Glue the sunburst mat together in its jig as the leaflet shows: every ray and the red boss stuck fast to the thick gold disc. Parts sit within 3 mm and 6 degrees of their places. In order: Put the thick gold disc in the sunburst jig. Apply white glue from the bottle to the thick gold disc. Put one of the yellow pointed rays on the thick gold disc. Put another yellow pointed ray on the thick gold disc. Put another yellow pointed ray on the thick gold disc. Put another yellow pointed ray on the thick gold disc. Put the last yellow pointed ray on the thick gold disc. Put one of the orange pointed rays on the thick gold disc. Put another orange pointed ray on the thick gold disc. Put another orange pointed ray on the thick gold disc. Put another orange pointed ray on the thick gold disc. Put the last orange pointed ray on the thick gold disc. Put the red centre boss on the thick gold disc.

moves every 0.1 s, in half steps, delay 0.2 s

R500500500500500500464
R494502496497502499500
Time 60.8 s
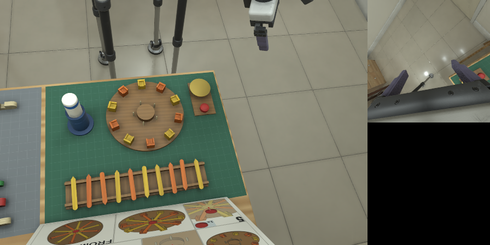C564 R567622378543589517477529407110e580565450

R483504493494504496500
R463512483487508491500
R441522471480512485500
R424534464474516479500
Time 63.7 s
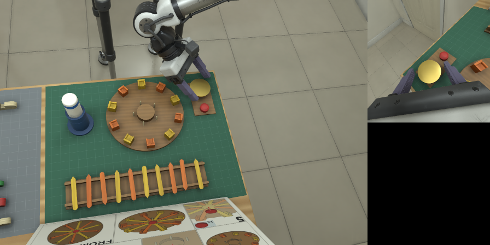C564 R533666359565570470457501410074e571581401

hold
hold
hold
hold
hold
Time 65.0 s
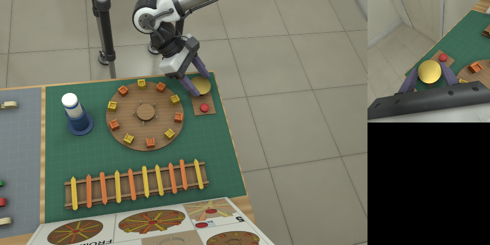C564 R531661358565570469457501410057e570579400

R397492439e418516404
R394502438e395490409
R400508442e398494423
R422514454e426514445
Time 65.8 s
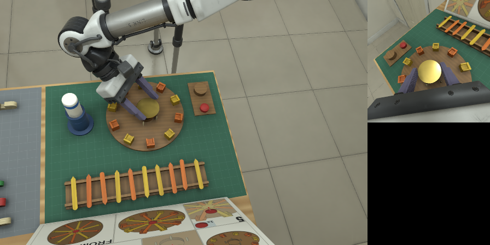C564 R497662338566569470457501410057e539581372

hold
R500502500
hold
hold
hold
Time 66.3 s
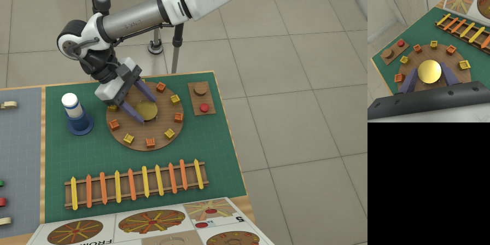C564 R497663338565569469457500410057e538580371

R500504500
R498508501
R498510501
R500508500
R500506500
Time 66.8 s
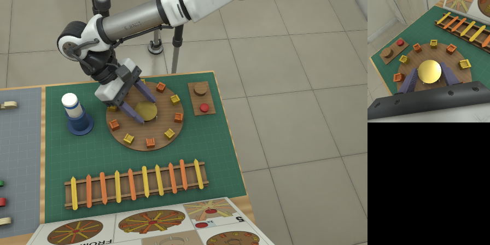C564 R497665338565569469457501410057e537581371

R500504500500500500514
R500502500500500500511
hold
hold
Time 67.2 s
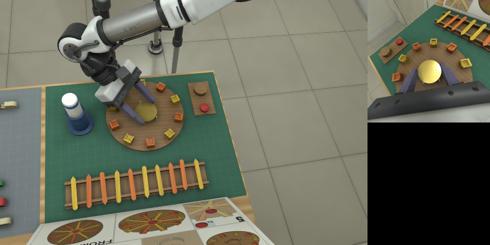C564 R497666338565569469457500410057e537581371

hold
hold
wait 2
R500486500
R497466499500504500500
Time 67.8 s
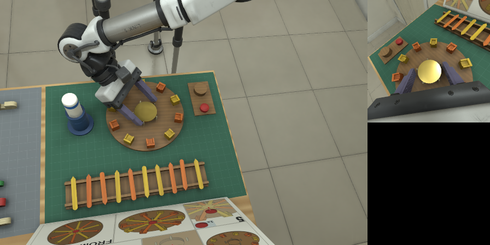C564 R497666338565569469457500410068e537581371

R486442498501522506500
R472430498503546512500
R458432496504570513500e564468553
R446444495506586513482e589518554
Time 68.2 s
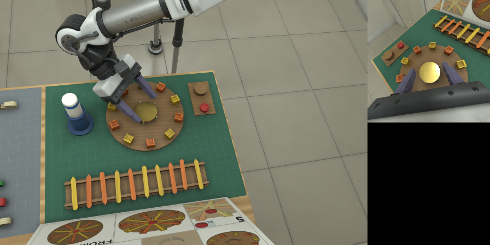C564 R494657338559572463447500415068e542573376

R439456494504594507500e585524556
R437462495499596503500e576528556
R436466496491596500500e572540556
R434472497485596501500
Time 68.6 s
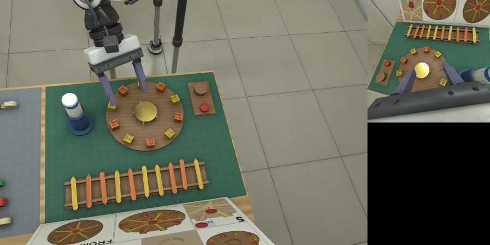C564 R483645337521577439407497464068e558576388

R435476498479596502500
R436478500473594504500e556526568
R445484500475580508500e543526557
R457490499478562511500e528522540
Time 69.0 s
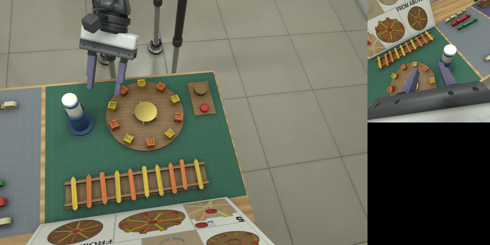C564 R469639337474569432406498534050e572582401

R473498495487536509500e516516519
R486506494e501512497
R493506495e498510492
R496504497e500506496
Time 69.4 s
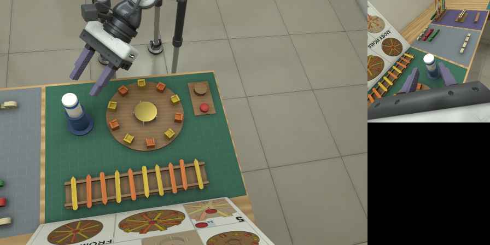C564 R461638337446558439425501566050e575585405

R499502498e499502498
hold
hold
hold
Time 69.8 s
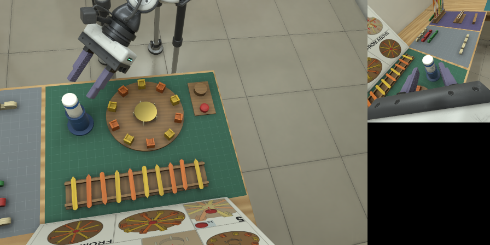C564 R460638336446558439425500566050e575586405

R488516484
R473530468
R469534464
R473528468
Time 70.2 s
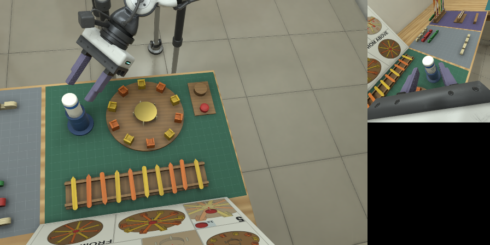C564 R457642333446558439425500566050e573590400

R481518480
R489510487
hold
R499502498
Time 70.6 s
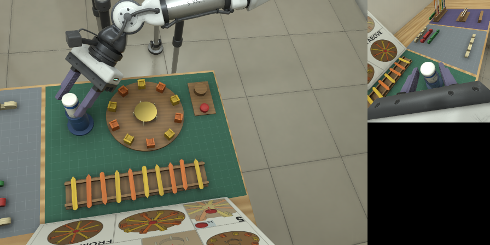C564 R453646328446558439425500566050e569595394

R500500500500500500478
hold
hold
hold
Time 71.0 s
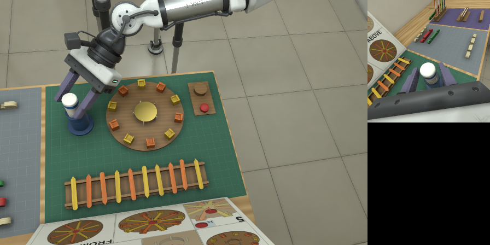C564 R453646328446558439425500566050e569595393

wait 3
R500500500500500500496
hold
hold
R500490500
R500474500
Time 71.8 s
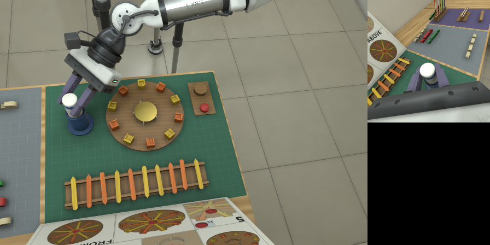C564 R453646328446558439425500566031e569595393

R500454500e496450506
R501440502e495432512
R501432502
R507436501500502500500
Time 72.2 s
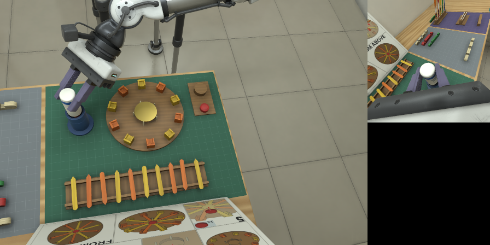C564 R453637328446558439425500566031e568586395

R544460508
R583488515500500500500e543466588
R604510518e554494602
R605522520e552514602
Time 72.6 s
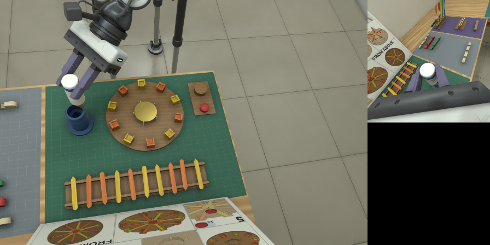C564 R462628329446558439425500566031e573576407

R597532517
R585538514
R559540511
R534538506
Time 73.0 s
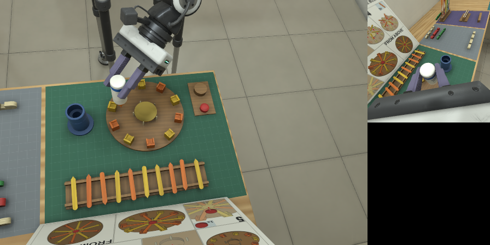C564 R483635333446558439425500566031e582577426

R514528502
R504516500
R500508500
R500504500
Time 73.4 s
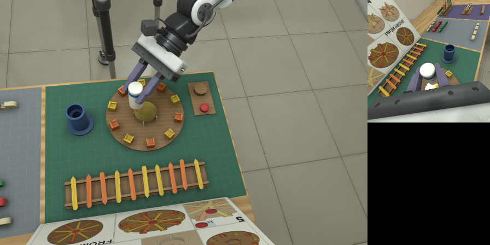C564 R488641334446558439425500566031e584581429

R500502500
hold
hold
R500510500
R502518499e503518496
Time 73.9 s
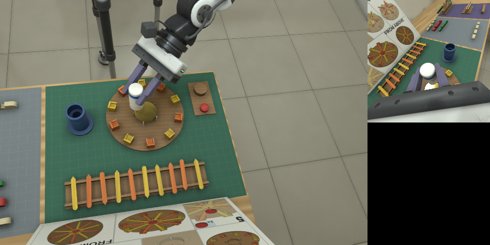C564 R488641334446558439425500566031e584582429

R507506492e500494500
R512490488e490468498
R513496489e493476499
R513510491e500498500
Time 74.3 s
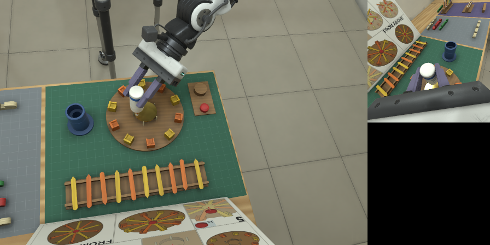C564 R489643333446558439425500566031e583581429

R514504493e497488504
R516490497e496478511
R517496498e502494513
R515508499e507514510
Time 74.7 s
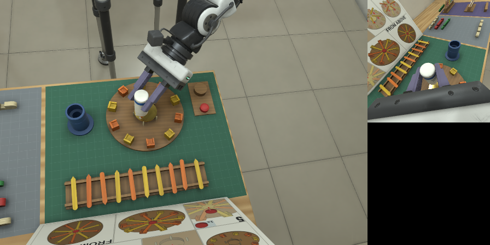C564 R492643331446558439425500566031e583578430

R515504504
R515492508e501490520
R513496509e505506520
R513508509e508522516
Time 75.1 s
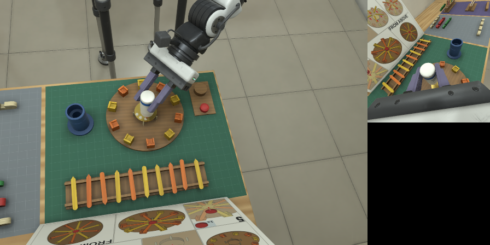C564 R496643331446558439425500566031e583578433

R510504511
R508490516
R506496517
R504510513
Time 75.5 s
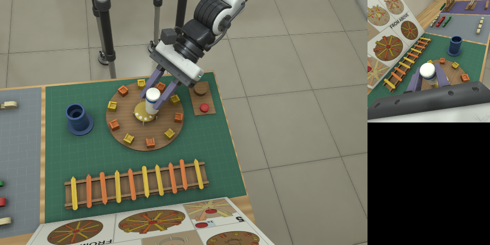C564 R498643333446558439425500566031e584579437

R503504514
R497490517
R495496518
R495510513
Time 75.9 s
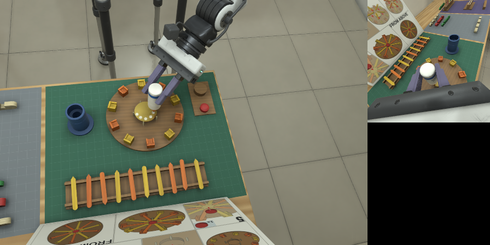C564 R499643337446558439425500566031e585579440

R493504512
R488490512
R488496512
R489510510
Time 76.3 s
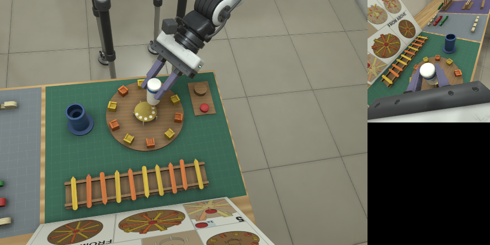C564 R497643340446558439425500566031e585581442

R485502505e504516494
R481490503e500504491
R483496502e502514490
R487508500e503528488
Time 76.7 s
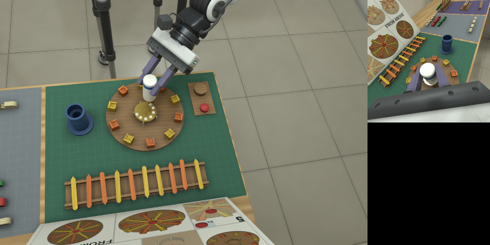C564 R494643342446558439425500566031e586584441

R487502495e501518484
R483490493e501506484
R485496492e500512482
R489510492e499524480
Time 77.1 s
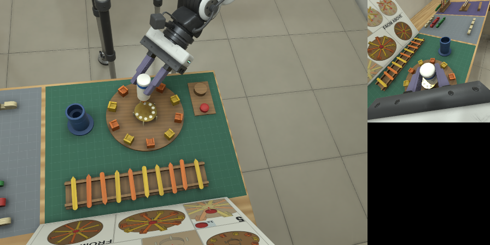C564 R491643341446558439425500566031e586587438

R492502488e497512481
R493490486e496494482
R493496486e495500480
R496508487e499512485
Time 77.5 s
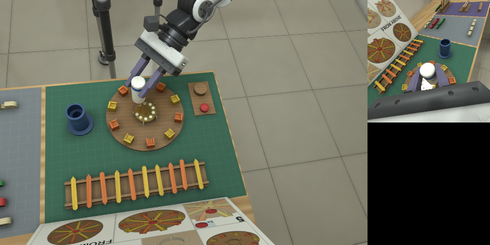C564 R488643339446558439425500566031e586589434

R511502490e498492501
R527490496e495462518
R529498499e495466518
R521510498e499486512
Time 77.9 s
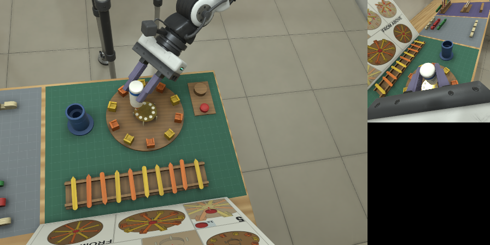C564 R489643336446558439425500566031e586586434

R511500499e500488509
R503482501e496478506
R498482501e497480504
Re497490499
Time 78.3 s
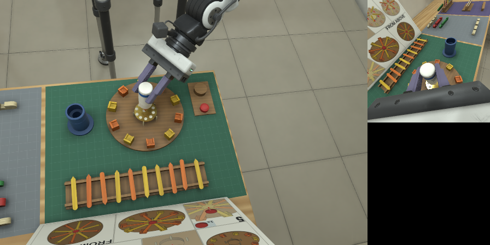C564 R493643336446558439425500566031e585582436

hold
hold
R500486500
R497472499
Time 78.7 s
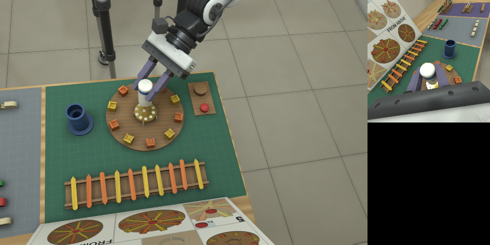C564 R493641336446558439425500566031e585581436

R478460495
R453456490
R425462483
R405470479e479516406
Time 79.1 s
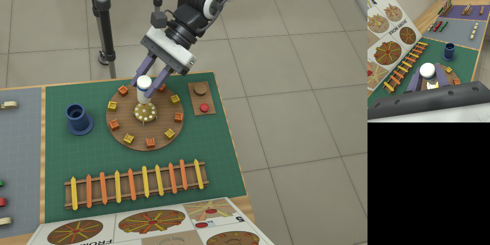C564 R490634335446558439425500566031e583577433

R397478477e470520392
R395484476e461524388
R396496478e449528387
R404510480e447534397
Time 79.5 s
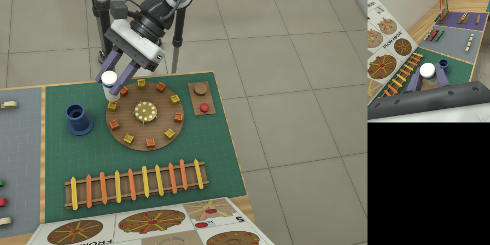C564 R469629331446558439425500566031e577581410

R440538487e467546432
R479562494e491560469
R500566500e501560488
R503556501e502550495
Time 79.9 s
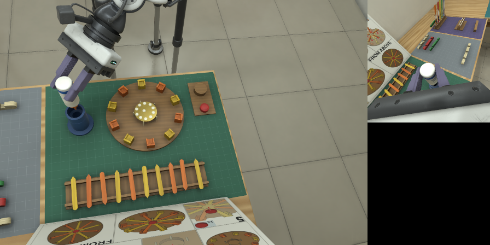C564 R452634327446558439425500566031e569591395

R501540502e501534497
R500524500e504522500
R502512499e503510501
R502506499500500500515e497504499
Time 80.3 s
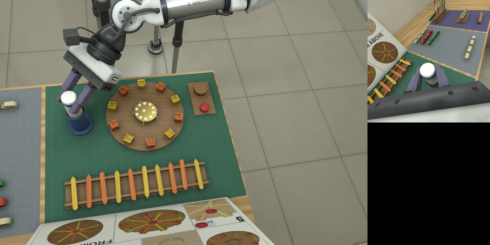C564 R453645328446558439425500567031e570599394

Re497502499
hold
hold
hold
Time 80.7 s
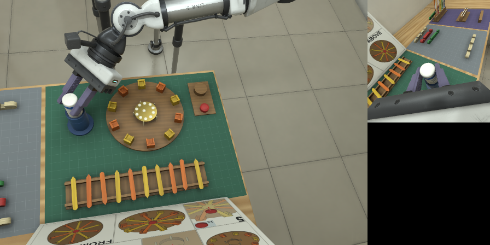C564 R453646328446558439425500567031e570599394

R500500500
hold
hold
R500486500
R500468500
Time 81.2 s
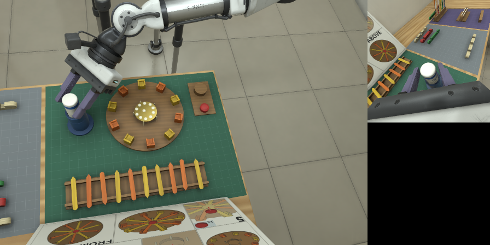C564 R453646327446558439425500567046e570599394

R499446503e498448505
R505434497500498500500e499434512
R534452479502482499500
R568480458504466498500
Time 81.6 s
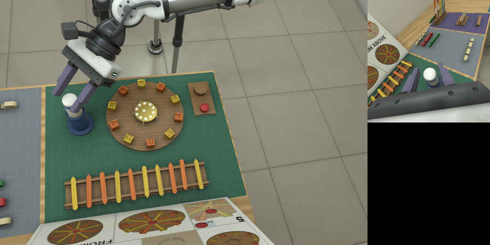C564 R453636327446558439425500566046e570590395

R594504441504454498500
R604518436504448498473e509514509
R606528435504446498500e505518502
R606536435504446498500e499522494
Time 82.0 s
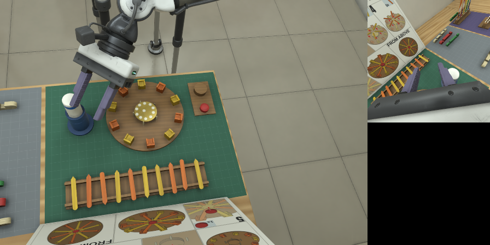C564 R471635316468560427408499540046e572590399

R604546436504446498500e496528487
R600552440504448498500e491530482
R589564445502454499500e487540478
R576574454502462499500e488546479
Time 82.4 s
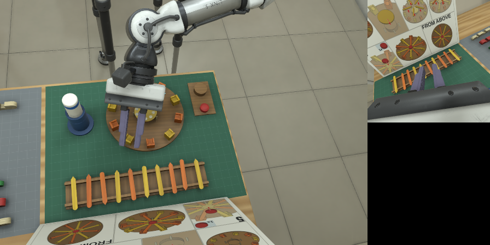C564 R494644302499563422400500502019e571596396

R549572469502474499500e489542483
R524560486502486499500
R511538495
R504520498
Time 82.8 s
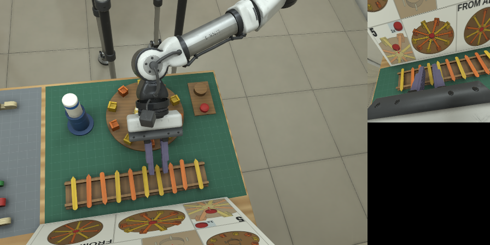C564 R505658295514564424402500482019e569604393

R500510500
R498506501
hold
hold
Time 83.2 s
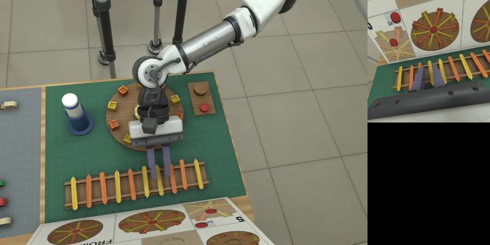C564 R506661295515564424402501481019e569606393

R499520489
R499538480
R501534484
R502518495
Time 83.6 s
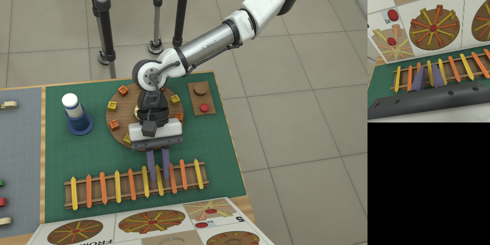C564 R506666293515564424402501481019e568609392

R500506500
hold
R500502500
R501500502500500500489
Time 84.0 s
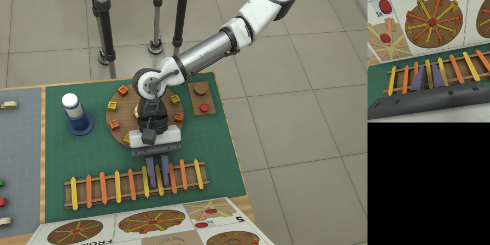C564 R506668292515564424402501481019e567611391

hold
hold
hold
hold
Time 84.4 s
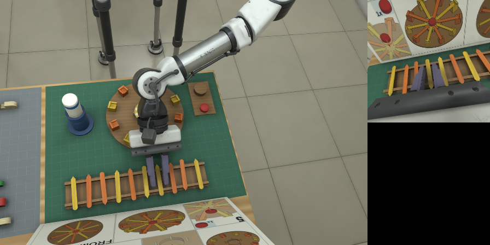C564 R506668293515564424402501481017e568611392

hold
hold
R500500500500500500497
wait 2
R500486500
R500470504500498500500e503478501
R502460530500484500500e498472496
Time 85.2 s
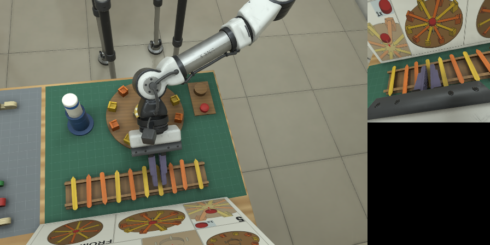C564 R506667293515564424402501481009e568610392

R502462559500470500500
R502472586500456500500
R503484606500448500500e481502478
R501496611500446500500e467480465
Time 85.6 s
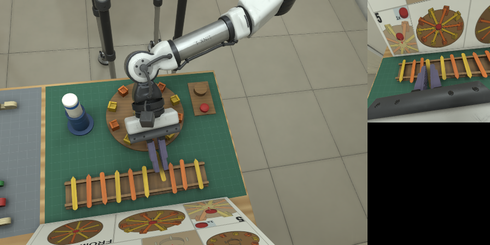C564 R506659304529564429407500462009e567607391

R500504605502448499500
R500512578501460497500
R500520551502472499500
R500522527
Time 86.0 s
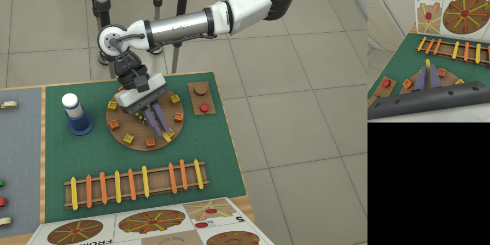C564 R506659325552563443426500433009e562607385

R499516512
R499510503499498498500
Re472384478
Re474380479
